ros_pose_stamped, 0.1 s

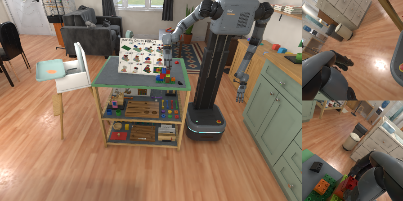R 262 -490 932, 0 2 -100, 100 0 0, 25, tips 18 25 124, 25 67 125, 6 67 124, -14 43 56. L 112 261 541, 20 14 -97, -85 52 -9, 96, tips 17 13 122, 29 -106 123, 6 -107 125, -18 -107 121. Base. Camera 1531 -633 1520, -81 1 -59, -1 100 2
right_pose: {position: {x: 0.2620, y: -0.4905, z: 0.9319}, orientation: {x: -0.708, y: -0.706, z: -0.006, w: 0.007}}
right_gripper: {position: 0.0254}
right_thumb: {thumb_x: 0.0176, thumb_y: 0.0252, thumb_z: 0.1235}
right_index: {index_x: 0.0254, index_y: 0.0673, index_z: 0.1246}
right_middle: {middle_x: 0.0056, middle_y: 0.0669, middle_z: 0.1242}
right_ring: {ring_x: -0.0136, ring_y: 0.0432, ring_z: 0.0562}
left_pose: {position: {x: 0.1121, y: 0.2606, z: 0.5405}, orientation: {x: -0.489, y: 0.864, z: 0.014, w: 0.121}}
left_gripper: {position: 0.0960}
left_thumb: {thumb_x: 0.0169, thumb_y: 0.0127, thumb_z: 0.1219}
left_index: {index_x: 0.0291, index_y: -0.1060, index_z: 0.1235}
left_middle: {middle_x: 0.0056, middle_y: -0.1070, middle_z: 0.1246}
left_ring: {ring_x: -0.0180, ring_y: -0.1070, ring_z: 0.1210}
base: {forward: 0.0000, left: 0.0000, turn_left: 0.000}

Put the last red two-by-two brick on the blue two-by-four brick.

right_pose: {position: {x: 0.2627, y: -0.4886, z: 0.9294}, orientation: {x: -0.710, y: -0.704, z: -0.005, w: 0.007}}
right_gripper: {position: 0.0108}
right_thumb: {thumb_x: 0.0213, thumb_y: 0.0565, thumb_z: 0.1124}
right_index: {index_x: 0.0244, index_y: 0.0507, index_z: 0.1196}
right_middle: {middle_x: 0.0056, middle_y: 0.0528, middle_z: 0.1185}
right_ring: {ring_x: -0.0134, ring_y: 0.0428, ring_z: 0.0566}
left_pose: {position: {x: 0.1124, y: 0.2604, z: 0.5409}, orientation: {x: -0.489, y: 0.864, z: 0.014, w: 0.121}}
left_middle: {middle_x: 0.0056, middle_y: -0.1069, middle_z: 0.1246}
base: {forward: -0.0002, left: 0.0000, turn_left: 0.000}
